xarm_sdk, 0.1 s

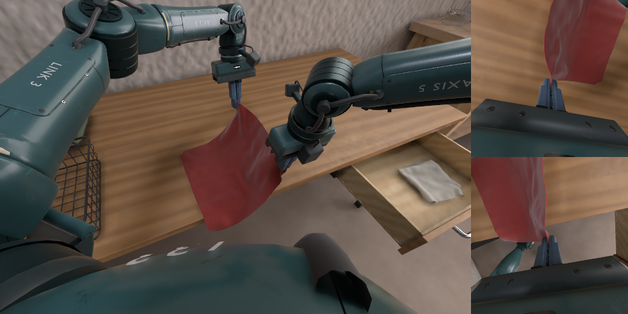R 413 25 943, 15 14 -98, 69 -73 0, 2. L 599 207 939, -16 -13 -98, -69 72 1, 2. Base. Head 20 49. Camera 103 27 1294, 62 23 -75, 35 -94 0
right.set_servo_cartesian([413.3, 24.6, 943.3, -179.9, -11.6, 43.3])
right.set_gripper_position(15)
left.set_servo_cartesian([598.6, 207.0, 938.9, 179.3, -11.9, -136.0])
left.set_gripper_position(15)
base.move(0.0, 0.0, 0.0)
head.move(20.2, 48.7)

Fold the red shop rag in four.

right.set_servo_cartesian([413.8, 23.9, 941.5, -180.4, -11.6, 43.4])
right.set_gripper_position(0)
left.set_servo_cartesian([599.7, 205.6, 937.5, 179.8, -11.9, -136.0])
left.set_gripper_position(3)
base.move(0.0, 0.1, 0.0)
head.move(20.1, 48.6)
